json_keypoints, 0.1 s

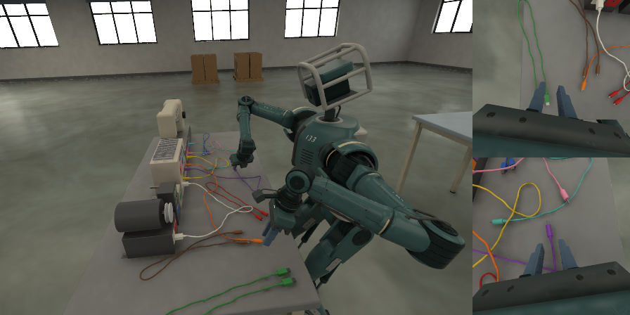R 366 -258 48, 14 -60 -79, -97 -23 0, 29. L 355 371 159, 37 -6 -93, -17 -99 -1, 23. Base. Camera 484 880 672, -9 -89 -45, -99 11 -3
{"right": {"points": [349.2, -186.2, 143.0, 390.4, -252.1, 48.3, 342.2, -263.5, 48.2]}, "left": {"points": [311.2, 377.6, 270.3, 351.6, 349.5, 158.7, 358.9, 392.4, 159.1]}, "base": [0.0, 0.0, 0.000]}

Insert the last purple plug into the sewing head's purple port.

{"right": {"points": [349.9, -189.2, 142.5, 391.1, -255.0, 47.8, 343.0, -266.5, 47.7]}}
